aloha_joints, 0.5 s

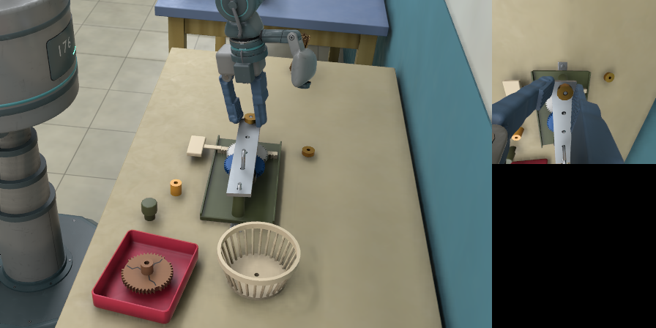R joints 11 52 107 -1 10 93, 585 -107 80, 19 -4 -98, 96 -21 19, 34. Torso joints 256. Camera 656 -1173 771, -7 80 -60, 99 12 5
[0.189, 0.900, 1.872, -0.019, 0.175, 1.615, 0.38, 0.256]

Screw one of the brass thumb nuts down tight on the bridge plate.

[0.209, 0.898, 1.867, 0.312, 0.194, 0.982, 0.39, 0.256]
